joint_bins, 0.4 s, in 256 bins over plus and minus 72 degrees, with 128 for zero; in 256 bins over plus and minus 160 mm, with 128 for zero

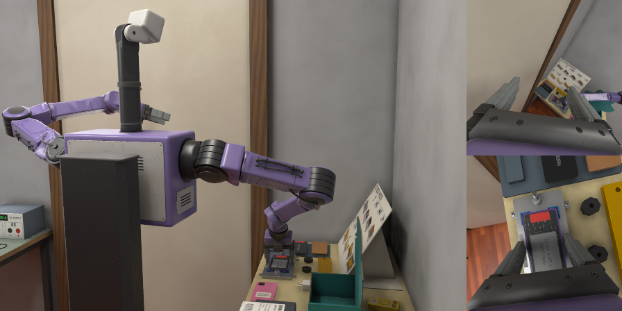R joints 50 73 95 109 34 52 30, 483 -328 830, 40 6 -91, 14 -99 0, 78. L joints 146 69 53 115 132 35 -26, 532 151 1332, 54 -78 -32, -77 -61 20, 94. Torso joints 835. Base. Camera -1095 -721 1446, 93 34 -14, 34 -94 -1

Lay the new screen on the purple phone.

133 132 129 134 131 134 124 211 128 128 128 128 128 128 128 255 128 128 128 128
